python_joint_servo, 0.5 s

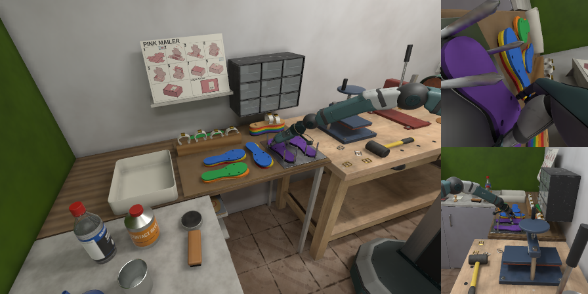R joints 48 73 50 10 -46, 586 -608 936, -12 -52 -85, 98 -22 0, 67, tips 16 -9 124, 15 103 125, 6 43 74. Torso joints 731. Base. Camera 1174 236 1581, -24 -81 -54, -94 33 -6
arm.servo_j([0.840, 1.272, 0.864, 0.176, -0.811])
arm.gripper.move(0.067)
arm.move_thumb(0.016, -0.009, 0.124)
arm.move_index(0.015, 0.103, 0.125)
arm.move_middle(0.006, 0.043, 0.074)
torso.move(0.731)
base.move(0.000, 0.000, 0.000)

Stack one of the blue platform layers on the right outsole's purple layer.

arm.servo_j([0.837, 1.096, 0.987, 0.331, -0.546])
arm.gripper.move(0.068)
arm.move_thumb(0.015, -0.009, 0.125)
arm.move_index(0.015, 0.104, 0.125)
